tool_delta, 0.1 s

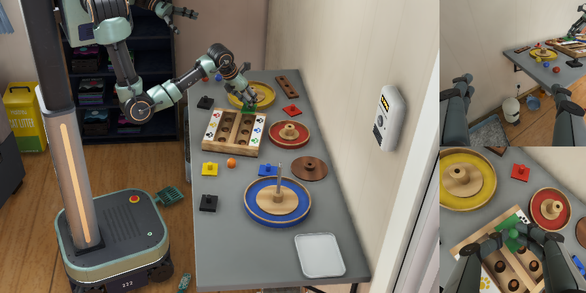R 102 1100 1613, 42 89 18, 69 -18 -70, 9, tips 0 -14 145, 12 13 146, -12 13 146. L -144 1074 2181, 84 34 -42, -47 8 -88, 126, tips 0 75 145, 12 -74 147, -12 -74 147. Base. Camera 1213, 0 63 78, 100 0 0

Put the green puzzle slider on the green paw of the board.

R488495519500499500491t500510496i500493498m500492497 L500499500 B500500500
